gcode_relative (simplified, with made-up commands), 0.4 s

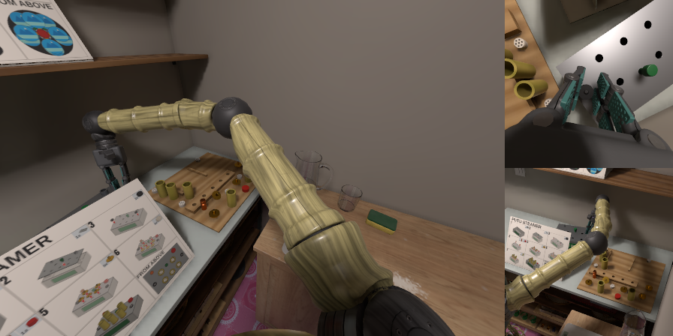R 837 19 129, -36 8 -93, 26 97 -2, 24. Base. Camera 121 -53 571, 66 -50 -56, -60 -80 0

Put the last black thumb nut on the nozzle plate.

G91 G1 X-0.1 Y0.5 Z-4.2 A0.0 B0.0 C0.0 S0.2
